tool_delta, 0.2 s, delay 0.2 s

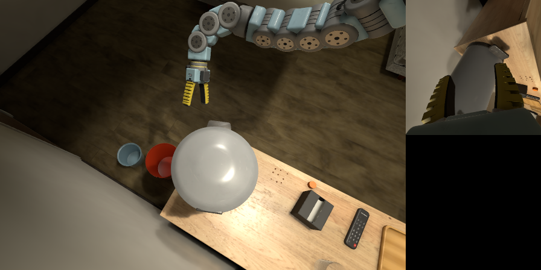R -31 676 403, -9 66 -74, 70 57 43, 74. Base. Camera 905, 0 93 37, 100 1 0

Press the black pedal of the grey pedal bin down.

R467539583498514469437 B500500500
